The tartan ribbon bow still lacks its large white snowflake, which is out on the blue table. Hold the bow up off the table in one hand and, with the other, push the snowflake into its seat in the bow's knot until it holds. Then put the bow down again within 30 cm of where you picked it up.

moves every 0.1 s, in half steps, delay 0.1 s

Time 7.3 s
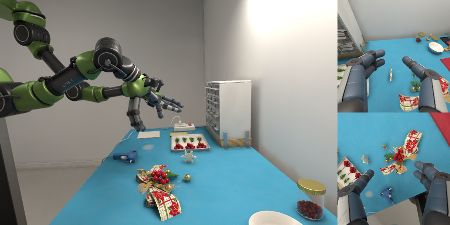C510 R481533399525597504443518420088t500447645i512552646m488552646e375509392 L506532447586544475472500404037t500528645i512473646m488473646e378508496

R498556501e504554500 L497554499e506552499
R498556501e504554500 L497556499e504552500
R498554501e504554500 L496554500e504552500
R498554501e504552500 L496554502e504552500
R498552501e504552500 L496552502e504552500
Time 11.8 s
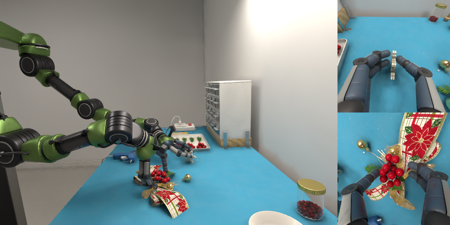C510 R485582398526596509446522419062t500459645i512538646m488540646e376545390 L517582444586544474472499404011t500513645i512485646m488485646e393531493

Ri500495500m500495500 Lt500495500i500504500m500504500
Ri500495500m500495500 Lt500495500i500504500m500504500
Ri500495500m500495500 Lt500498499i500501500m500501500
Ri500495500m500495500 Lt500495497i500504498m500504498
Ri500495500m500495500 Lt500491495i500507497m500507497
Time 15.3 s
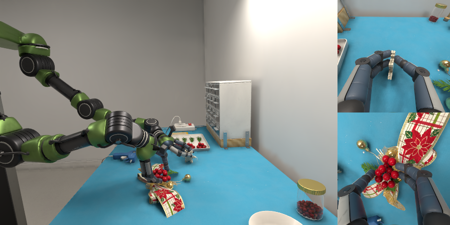C510 R485582398526596509446522419045t500450645i512512646m488513648e376545390 L517582444586544474472499404003t500508645i512488646m488488646e393531493

Rt500512500i500494498m500491496 Lt500492497i500509496m500509496
R498490501t500514500i500493498m500489496 L494482501
R496480502i500493498 L490458503
R496468502t500513500m500488496 L486430503
R497462504t500512499 L478408505
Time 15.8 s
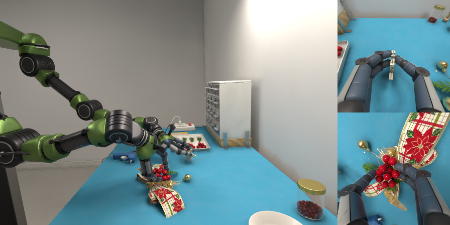C510 R485581398526596509446522419041t500453645i512509646m488513647e376545390 L516579444586544474471499404003t500508645i512489646m488489646e391532493

R499456503i500493497 L469392506
R499452503t500512499 L461382508
R497448504500502500500t500511500i500494498m500489496 L449378507500502500500
R496446505500504500500t500509500i500496499m500490497 L439382506500504500500
R497442506500506500500 L425388504502506499500
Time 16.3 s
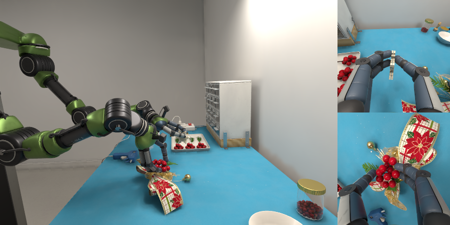C510 R485572399526596509446522419041t500453645i512509646m488513648e377544390 L509557445586544474471499404003t500508645i512489646m488489646e383541495

R498438508500508500500 L412396502502508499500
R496436509500512500500i500495498m500490496 L402402501502510499500
R494436510500516500500 L397408499502512499500
R495438512501518502500 L395412496502512499500
R495438512501520502500 L394418489502514499500
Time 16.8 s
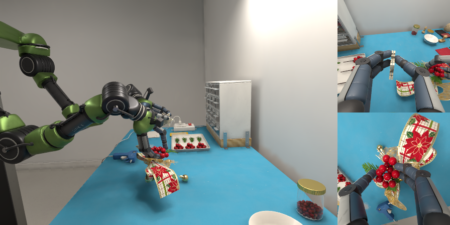C510 R484560400527596507440522423041t500453645i512510646m488513648e379543391 L492537445584544469465501406003t500508645i512489646m488489646e375548496

R495438512501522502500 L395430478502514499500
R493438513500524500500 L395444462502514499500
R493438513500524500500 L394462444502514499500
R493436513500524500500 L394478430502516499500
R493438513500524500500 L397492419502516499500
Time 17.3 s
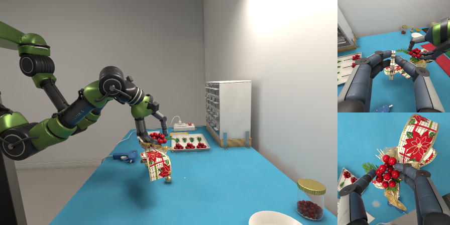C510 R484548402527596504428522434041t500453645i512509646m488513648e381541393 L471525438582544462457502410003t500508645i512489646m488489646e368552495

R494438515502524499500 L404500416502514499500
R495450512502520499500 L423506417502512499500
R497466506 L445512420502510499500
R497484504500506500500 L476520427
L504528432500506500500
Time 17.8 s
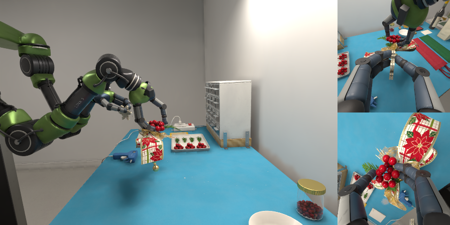C510 R483538404527596501420523444041t500453645i512509646m488513648e384539396 L455525424579544457450504413003t500508645i512489646m488489646e360555491

L517526448
L515518469
hold
R496498502
hold
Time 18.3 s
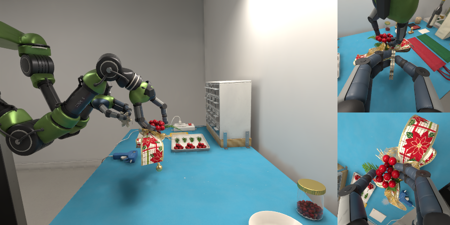C510 R483538404527596501420523445041t500453645i512509646m488513648e384539396 L457530414577544455448504415003t500508645i512489646m488489646e360554487

hold
hold
hold
hold
hold
